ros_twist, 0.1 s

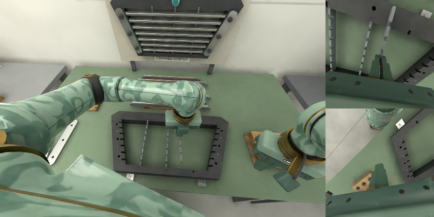R 323 -180 152, -1 1 -100, 16 99 1, 0. L 367 63 76, 0 0 -100, 39 -92 -1, 4. Base. Head 23 53. Camera 126 29 542, 56 24 -80, 40 -92 0

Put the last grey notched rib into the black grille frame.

right_twist: {linear: {x: 0.000, y: 0.000, z: 0.000}, angular: {x: 0.00, y: 0.00, z: 0.00}}
right_gripper: {position: 0.000}
left_twist: {linear: {x: -0.015, y: -0.123, z: -0.027}, angular: {x: -0.03, y: -0.02, z: -0.10}}
left_gripper: {position: 0.000}
cmd_vel: {linear: {x: 0.000, y: 0.000}, angular: {z: 0.00}}
head: {pan: 0.00, tilt: 0.00}
